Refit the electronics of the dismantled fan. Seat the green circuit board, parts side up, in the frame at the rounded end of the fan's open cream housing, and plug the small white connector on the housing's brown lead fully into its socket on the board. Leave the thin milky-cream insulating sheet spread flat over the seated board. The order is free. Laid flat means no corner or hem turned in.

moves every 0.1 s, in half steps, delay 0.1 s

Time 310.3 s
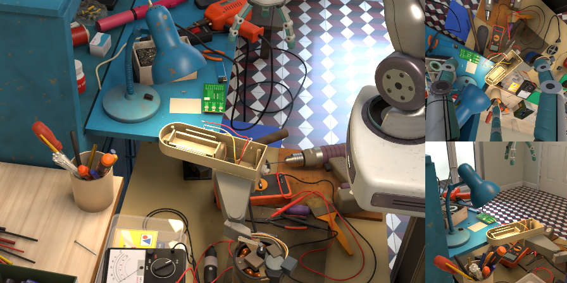C543 R536705549500600500487500401119t500431623i559534623m441534623e573620516

hold
Rt500497499i503502499m497502499
Rt500487494i511506494m489506494
Rt500476485i521512485m479512485
Rt500473479i524514479m476514479
Rt500480482i519511481m481511481
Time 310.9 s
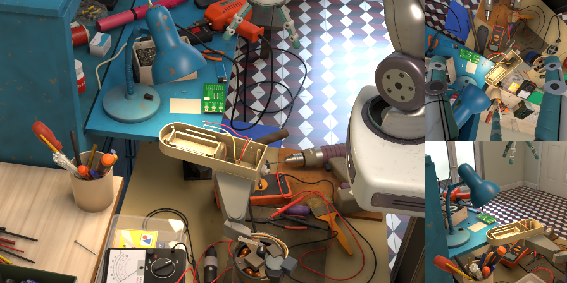C543 R536705549500600500487500401119t500413614i574543615m426543615e573620516

hold
hold
hold
R501506504500504500500i500500501m500500501
R503538516503524503500t500502502
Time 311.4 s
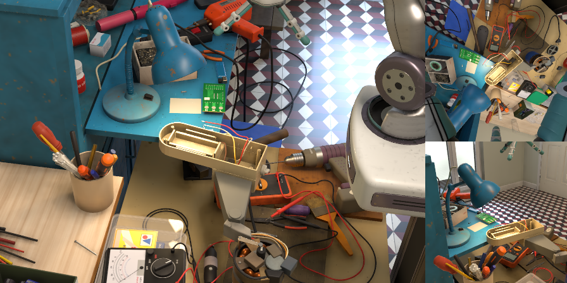C543 R536705549500600500487500401119t500399600i587550600m413550600e573620516

R504572528504548505500t500505505i494497507m506497507
R504590537505560507500t500502503i495497505m505497505
R505594539505562507500t500509506i493496507m507496507
R507592538505562509500t500507504i495497503m505497503
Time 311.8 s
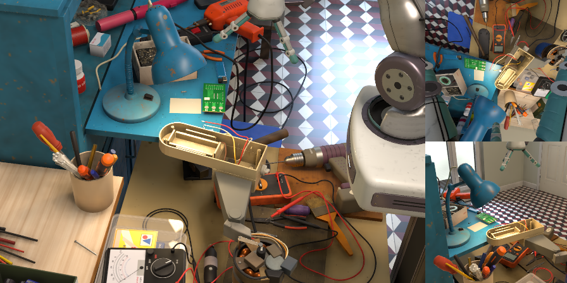C543 R537717554498600502460501409119t500404605i582547607m418547607e569624522

R506592536503562509500i499499500m501499500
R504592537503562509500t500502499i497498500m503498500
R498592537503562509500t500506504i493496505m507496505
R488588538501560508500t500507505i492495506m508495506
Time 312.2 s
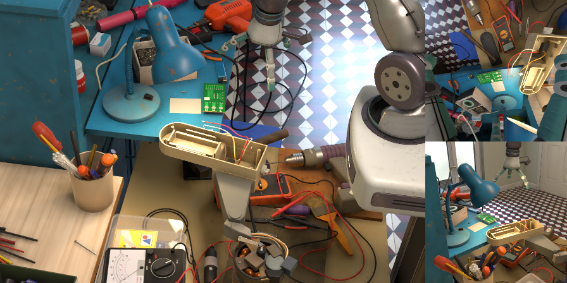C543 R537737562494600507424500435119t500411610i576544612m424544612e563634533

R478584540499558509500t500507504i496497503m504497503
R465580540498554507500t500506504i495497503m505497503
R453574540496552506500
R442568540495548504500
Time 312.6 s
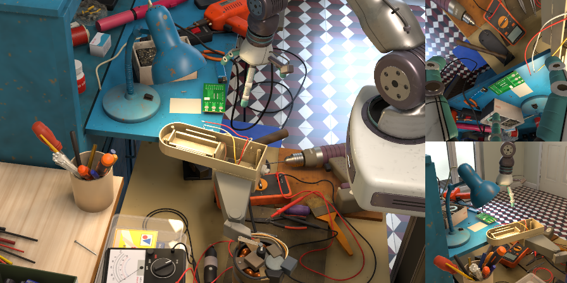C543 R533755570492599509404495472119t500420616i569540617m431540617e556649543

R440558536495542504500t500504502i493496504m507496504
R460534520497526503500t500512505i483490507m517490507
R483510506t500503501i497498502m503498502
Rt500497499i506503497m494503497
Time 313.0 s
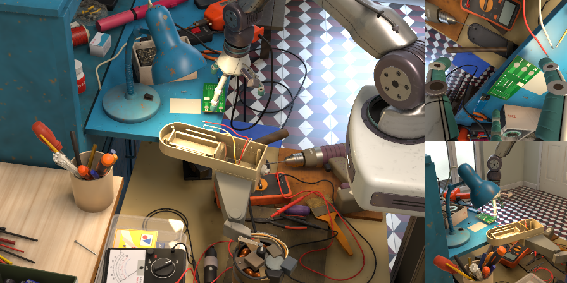C543 R522767577493600507400493501119t500426619i561535621m439535621e550665547

hold
R502498499
hold
R501506502500500500500t500507504i498499502m502499502
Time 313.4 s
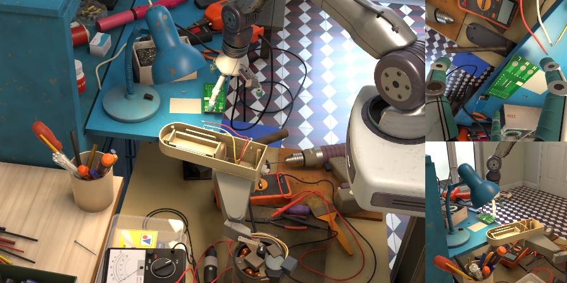C543 R522767577493599508400493502119t500423619i565538619m435538619e550665547

R497518503
R497524503t500507504i497498503m503498503
R498524501i496498503m504498503
R499518498i495497503m505497503
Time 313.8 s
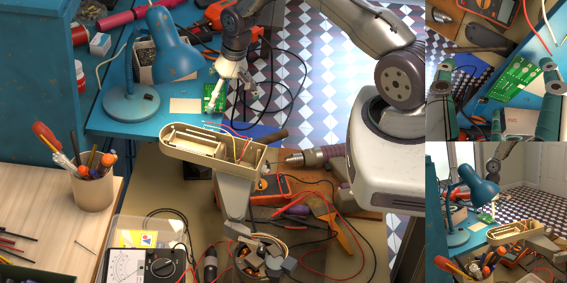C543 R521770578493599508400493502119t500430622i564537620m436537620e549668547

Rt500501500
R500500500i494496503m506496503
Rt500505502i489494504m511494504
Rt500508502i486492504m514492504
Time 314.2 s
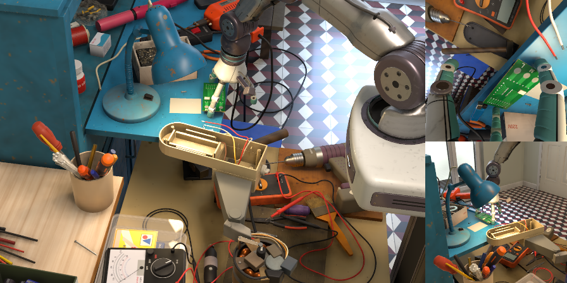C543 R521772578493599508400493502119t500432623i559534623m441534624e549670547

Rt500508502i486492503m513492503
hold
hold
hold
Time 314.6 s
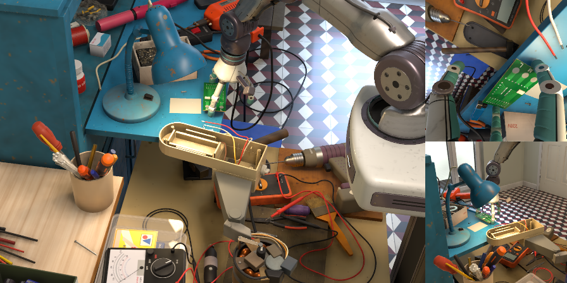C543 R521772578493599508400493502113t500440625i556532624m444533624e549670547

Rt500501500
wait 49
R504478499
R509454495500498500500
R514440474505484502500t500504500i487493501m513492501
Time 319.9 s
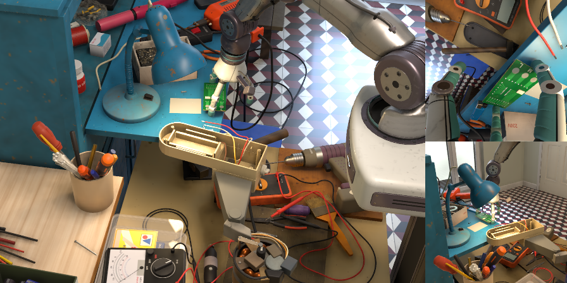C543 R521771578493599508400493502107t500442626i553531625m447531625e549669547

R516442450508468504500i492496499m508495499
R512452426511450502500t500495497i509505496m491505496
R502466410513434500500i512507497
R488480400512420498500
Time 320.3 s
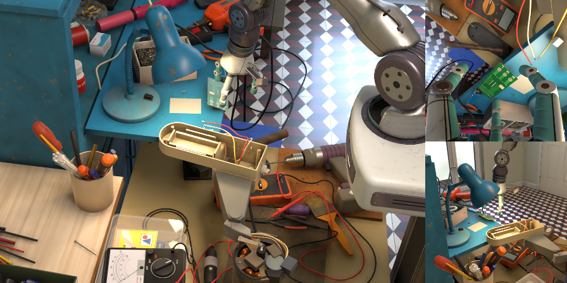C543 R523759568489599511402491480089t500444625i542524625m458524626e550654542

R476492400511414496500i505503499
R464504409511414494500
R455514420511418494500
R446524443508428493500
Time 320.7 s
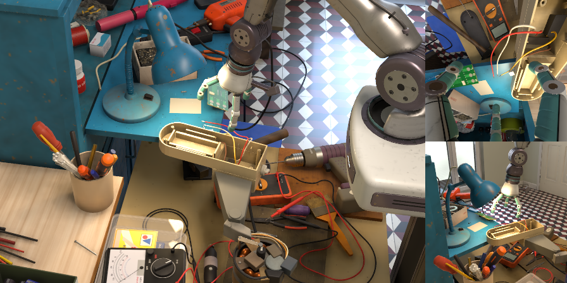C543 R519757549484598512430497428109t500438623i553531623m447530623e545648531

R443528465506442494500
R462520482503466497500
R485508493502486499500
hold
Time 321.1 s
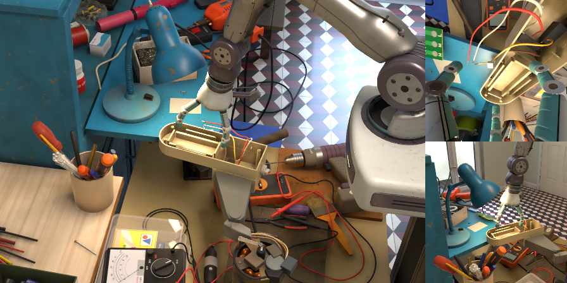C543 R509762541483598509466503406109t500438623i553531623m447531623e539653525

hold
hold
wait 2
R503498501
hold
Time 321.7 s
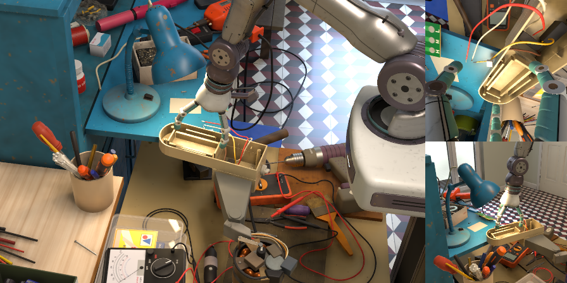C543 R509762540483598509467503406109t500438623i553531623m447531623e538654525

hold
hold
R529486517497524503500t500494501i506503500m494503500
R558476537495548504500t500496501i505503500m495503500
R564476560492566503500t500492498i507504498m492504498
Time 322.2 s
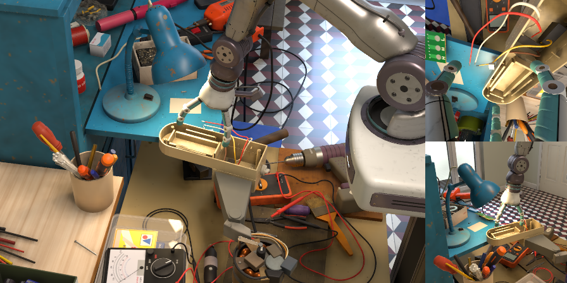C543 R512760543483598510456502410117t500434623i557533623m444533623e540652526

R553484579490574501500t500496499i503502499m496502499
R541494592487580500500t500494497i505503497m494503497
R531502599487580498500t500498499i502501499m498501499
R520512599487576498500t500496498i504502498m496502498
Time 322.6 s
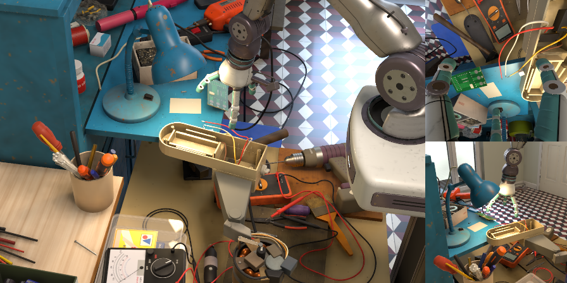C543 R522758559488599510416496445119t500428621i562536621m438536621e547650535

R512522595488570496500i503502498
R503534586487562494500
R498538573489552493500t500499499
R496526544494532496500
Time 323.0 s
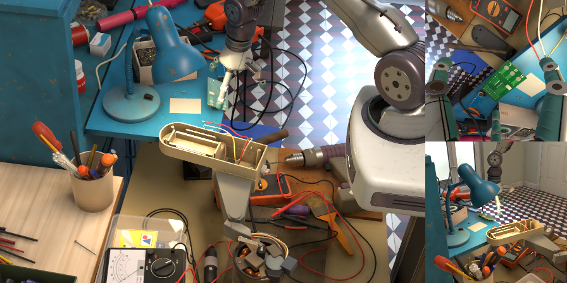C543 R524763577496600505400496491119t500425620i565537620m435538620e551661546

hold
hold
hold
hold
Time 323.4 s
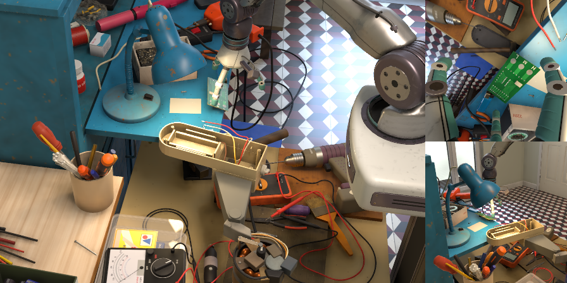C543 R523765581497600503400497501119t500425619i565538619m435538620e551668549

hold
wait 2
R498514501500500500500t500503502i498499501m504498502
R496528501t500507503i493496503m509495504
R496530501t500505503i496498503m505497503
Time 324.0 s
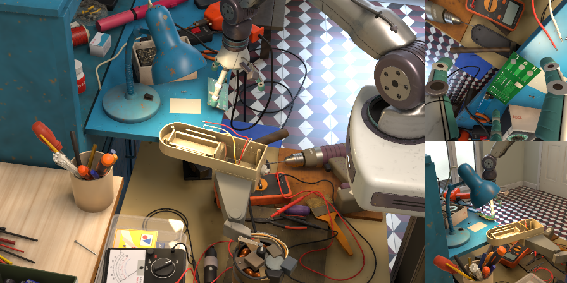C543 R523767581497600503400497501119t500426620i564537620m437537621e551669549

R497522499t500503502
R499512498t500497499i497498502m502499501
R500504500500500500500t500501500i491495504m508496503
R502500499i499500501m499500500
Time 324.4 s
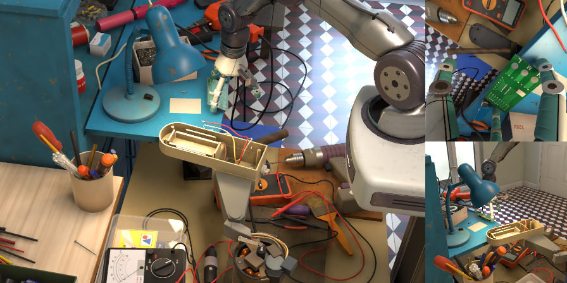C543 R522771581497600503400497501119t500429622i560535623m441534623e550673549

Rt500506501i499500500m499500499
Rt500507501i501500500
Rt500506501
Rt500502501i496498502m505497502
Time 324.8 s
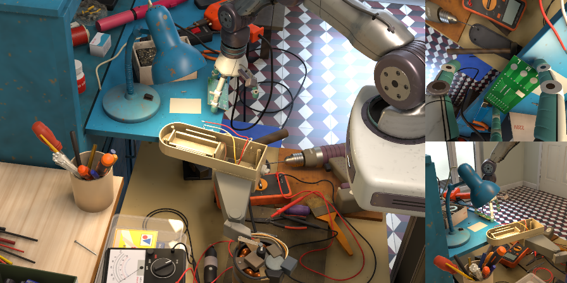C543 R522772581498600503400498501119t500436623i559534623m442534623e550674549

Rt500505502i489494504m511494504
Rt500510503i483490505m517490505
Rt500510502i483490504m517490504
Ri483490504
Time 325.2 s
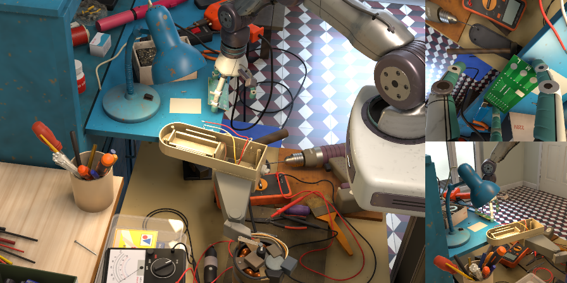C543 R522772581498600503400497501111t500444626i557533624m444532624e550674549

hold
hold
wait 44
R501484496
R503466490
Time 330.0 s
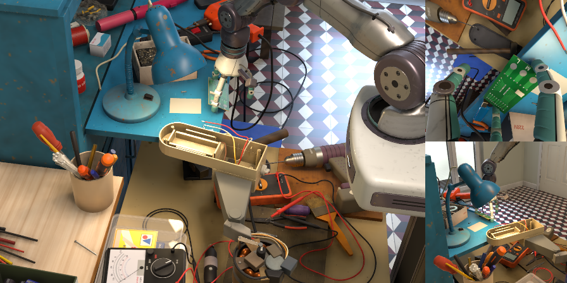C543 R522772581497600503400497501108t500448626i556533624m444532624e550674549

R505452485
R507450483
R506466487
R502486495
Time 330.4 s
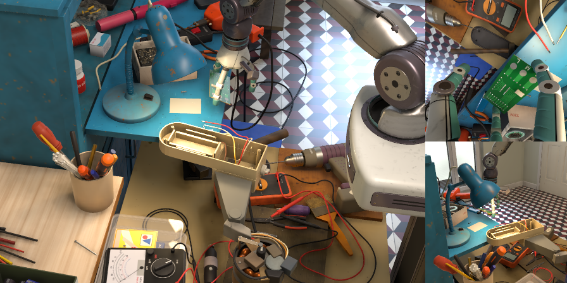C543 R523763579497600503400497501108t500448626i556533624m444532624e551665547

hold
hold
hold
R504484463506480504500
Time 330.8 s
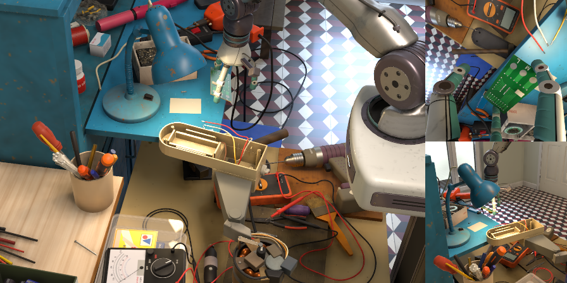C543 R523762578497600503400497501108t500448626i556533624m444532624e551663547

R506470426512460509500
R501466406516442509500
R493474403515428505500
R483484402513416502500
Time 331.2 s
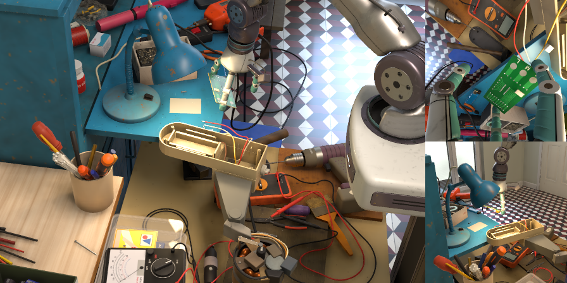C543 R524757566491599509403493476108t500448626i556533624m444532624e550652540

R472494408515410499500
R461508418513414500500
R451518428510424499500
R447528445508438497500
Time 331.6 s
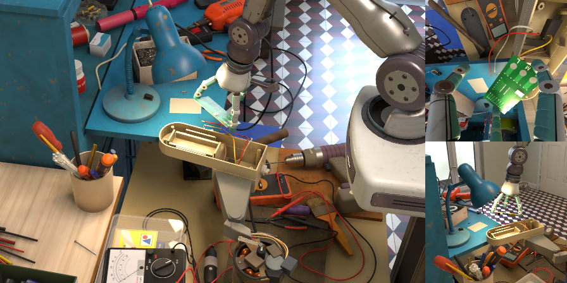C543 R518756548484598511436498424108t500448626i556533624m444532624e545647530

R448532461505452496500
R467522478503474497500
R488506489500490500500
hold
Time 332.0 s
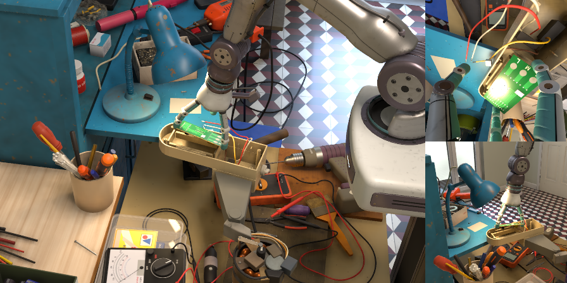C543 R509761539483598509466503406108t500448626i556533624m444532624e538653524

R502498499
hold
hold
hold
R503500503
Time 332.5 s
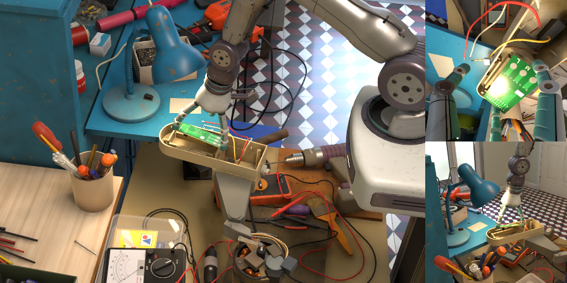C543 R509761539482598509467503406108t500448626i556533624m444532624e538653524

hold
hold
hold
R500510500t500498500i487492504m514492504
R498520501499500498500t500497500i489493503m512493503
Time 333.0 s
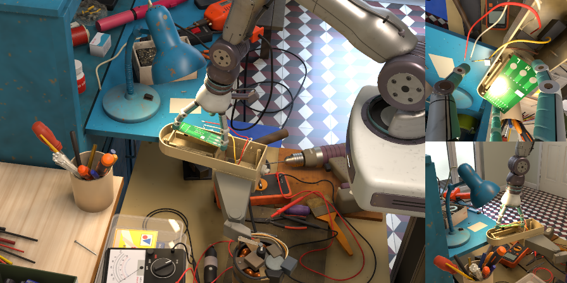C543 R509761539482598509467503406108t500448626i556533624m444532624e538653524

R498520501t500496500i490494503m510494503
R500516500t500496500i491495503m510494503
R503514501m509495503
R503514501t500498499i492495502
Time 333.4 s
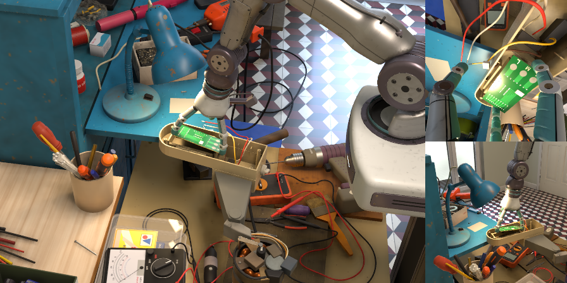C543 R508765539483598509467503406111t500444626i557533624m444533624e537656525

R501512502m508495502
R500510500499500498500t500499499i493496502
R502508499t500499500
Rm508496503
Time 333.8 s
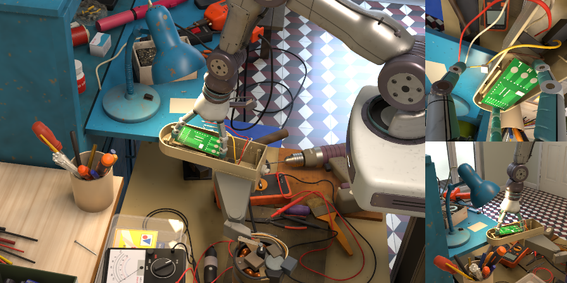C543 R508768539484598508467502406112t500442625i557533624m443533624e536659525

hold
Rt500502499i491495502m509495502
hold
Rt500501500
hold
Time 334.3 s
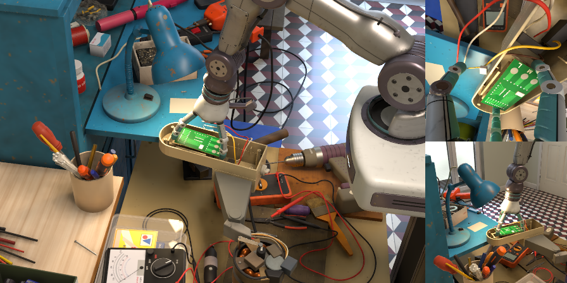C543 R508768539484598508467502406111t500443625i556532624m443533623e536659525

R501504504501502502500
R501506504
R503506503t500496499i496498502m505497502
Rt500490498i502501500m499501500
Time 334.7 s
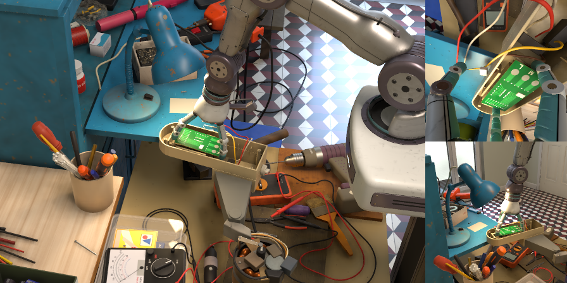C543 R508769539484598508466502406111t500443625i556532623m444533623e536660526

R504502501t500486496i506503498m495503498
Ri506503498m495503498
Ri505503498m495503498
Ri503501499m498501499
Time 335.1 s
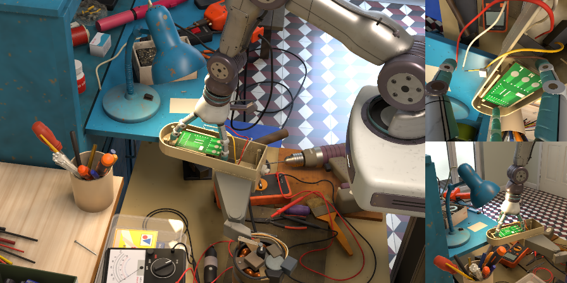C543 R509770539484598508466502406119t500429622i561535622m439535622e536660526

hold
hold
R503496501
R503484501
R503472501t500501501i499499501m501500501
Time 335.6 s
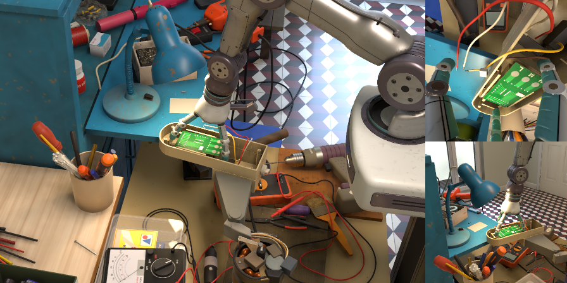C543 R509769539484598509466502406119t500428621i562536621m438536621e536660526

R505464502501500504500
R504462505505500507500t500506502i495497502m503498502
R502466506509498514500i495497501m505497501
R498472507510496518500t500502501i496498502m503499501
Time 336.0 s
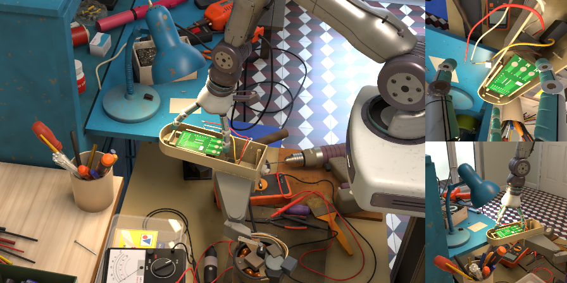C543 R509762540480597511466503406119t500431623i560534623m439535622e538654525

R493486505513492519500t500504502i492496503m507496503
R488500502512492517500t500504500i496498500m505497500
R490510501508494510500t500509500i494496499m504498500
R496514501t500502499i500500498m502499499
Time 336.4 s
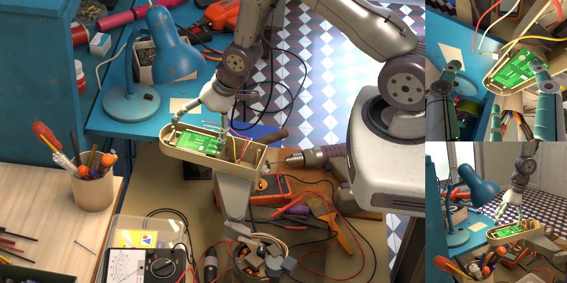C543 R507760541467593517470507405110t500437624i553530625m447531624e539651524

R495510504t500502500i498499499m503498500
R490508508t500501500m503498500
R486508509t500502500m500500499
R484506510t500503500i494496501m505497501
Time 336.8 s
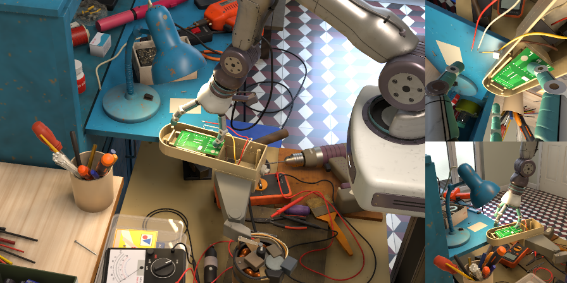C543 R505761541467593517471507405103t500441624i550529623m449529624e538653525

R486506509t500506501i491495502m509495502
R489502510m509495501
R496490506t500499499i505503499m497502499
R503478503503498501500t500501499i502501499m499500499
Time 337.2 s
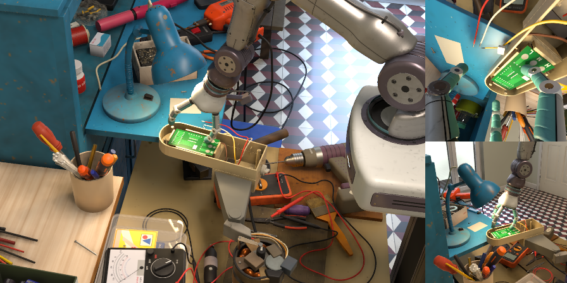C543 R502761543467593517471507405088t500446624i542524625m457525625e538654525

R514476497508490504500t500502499
R522478496512482504500t500502500i498499500
R526484495514478504500t500507500i492495500m508496500
R526488495516476503500t500511500
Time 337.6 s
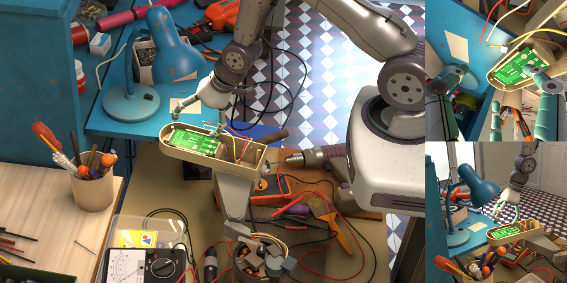C543 R505757542463591519479512403090t500447623i544526624m455526624e540650524

R526488495517476505500t500511500i491495500m509495500
R526488495517478505500t500507500i496498500m503498500
R518494498511486502500t500504500i497498500m503498500
R506498500t500496500i496498499m504498499
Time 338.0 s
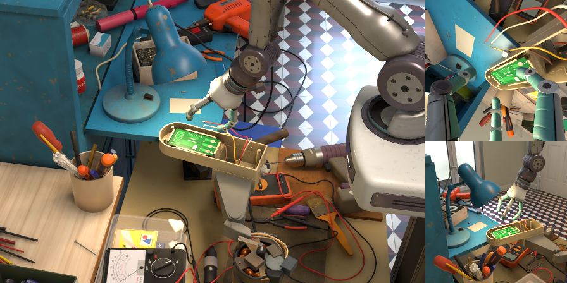C543 R510754541457587523494523403070t500459623i536521624m463521624e541648524

Rt500502499i490494498m510494498
Ri498499500m502499500
Rt500508499i495497499m505497499
R503502501503496501500t500501501i505503501m496502501
